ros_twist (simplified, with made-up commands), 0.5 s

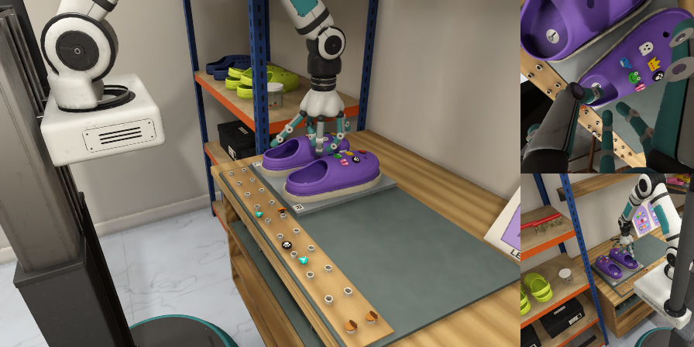R 547 -69 150, -2 0 -100, 1 -100 0, 30, tips 0 -23 147, 112 -36 129, 13 18 147, -13 19 147, -113 -37 129. Base. Camera 84 -767 541, 34 80 -49, 91 -41 -5

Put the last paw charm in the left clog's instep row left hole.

twist: {linear: {x: -0.135, y: -0.122, z: -0.034}, angular: {x: 0.00, y: -0.03, z: -1.46}}
gripper: {position: 0.030}
thumb: {thumb_x: 0.000, thumb_y: 0.000, thumb_z: 0.000}
index: {index_x: 0.000, index_y: 0.000, index_z: 0.000}
middle: {middle_x: 0.000, middle_y: 0.000, middle_z: 0.000}
ring: {ring_x: 0.000, ring_y: 0.000, ring_z: 0.000}
little: {little_x: 0.000, little_y: 0.000, little_z: 0.000}
cmd_vel: {linear: {x: 0.000, y: 0.000}, angular: {z: 0.000}}
